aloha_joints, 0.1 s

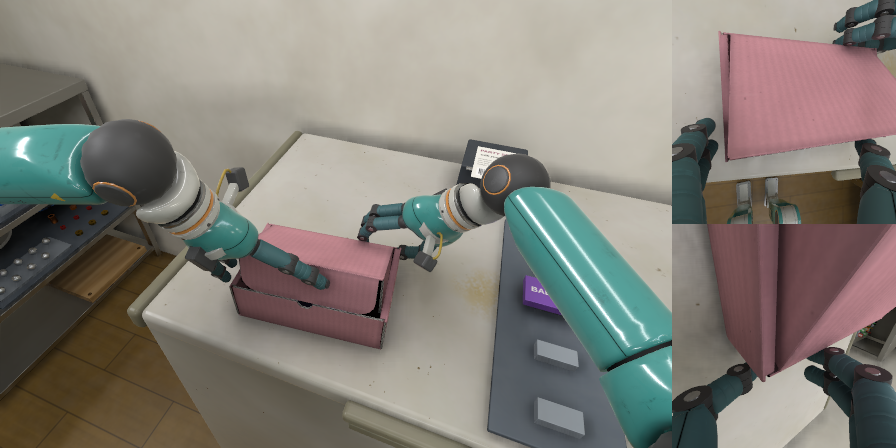R joints 94 50 -47 68 100 -69 -65, 676 -84 832, 16 64 -75, -16 77 62, 39, tips 0 -29 146, 12 27 147, -12 28 147. L joints 106 57 -60 115 -105 80 -9, 528 39 877, 34 -26 -90, -6 -96 26, 126, tips 0 79 144, 12 -74 147, -12 -74 147. Torso joints 348. Base. Camera 244 -153 1269, 70 24 -68, 32 -95 0
[1.855, 0.995, -1.053, 2.014, -1.832, 1.404, -0.151, 1.00, 0.000, 0.079, 0.144, 0.012, -0.074, 0.147, -0.012, -0.074, 0.147, 1.633, 0.870, -0.815, 1.185, 1.744, -1.198, -1.141, 0.31, 0.000, -0.029, 0.146, 0.012, 0.027, 0.147, -0.012, 0.028, 0.147, 0.348, 0.000, 0.000, 0.000]

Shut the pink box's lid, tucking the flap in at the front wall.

[1.829, 0.980, -1.079, 2.020, -1.880, 1.403, -0.115, 0.95, 0.000, 0.070, 0.147, 0.012, -0.074, 0.147, -0.012, -0.074, 0.147, 1.632, 0.871, -0.816, 1.189, 1.746, -1.200, -1.145, 0.32, 0.000, -0.029, 0.146, 0.012, 0.028, 0.146, -0.012, 0.028, 0.147, 0.348, 0.000, 0.000, 0.000]
